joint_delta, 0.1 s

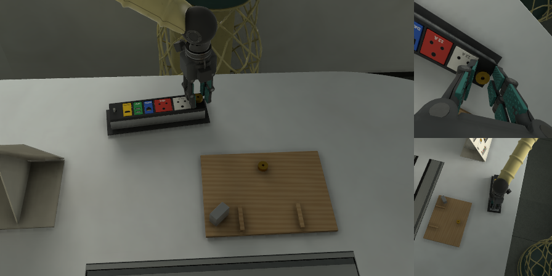R joints 129 50 45 121 104 67 -129, 628 -246 71, 1 0 -100, -13 99 0, 32. Torso joints 780. Base. Camera 1429 -487 969, -58 20 -79, 29 96 2

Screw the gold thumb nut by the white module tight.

R485507519498495513256500 B500500500
